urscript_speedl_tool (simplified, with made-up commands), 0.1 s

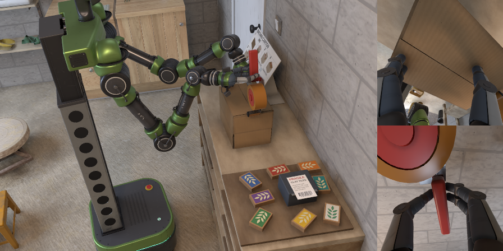R 205 795 1336, 98 3 21, -21 14 97, 16, tips 0 -17 145, 12 16 146, -12 17 146. L 175 985 1514, 0 100 0, 64 -1 -77, 126, tips 0 75 146, 12 -74 147, -12 -73 146. Base. Camera 1193, -5 61 79, 100 8 0

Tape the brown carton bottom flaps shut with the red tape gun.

right: speedl(in_tool([0.020, -0.149, -0.003, 0.00, -0.04, 0.43]), a=5)
right: rq_move(252)
right: set_thumb([0.000, 0.000, 0.000])
right: set_index([0.000, 0.000, 0.000])
right: set_middle([0.000, 0.000, 0.000])
left: speedl(in_tool([0.000, 0.000, 0.000, 0.00, 0.00, 0.00]), a=5)
left: rq_move(0)
left: set_thumb([0.000, 0.000, 0.000])
left: set_index([0.000, 0.000, 0.000])
left: set_middle([0.000, 0.000, 0.000])
set_base([0.000, 0.000, 0.00])
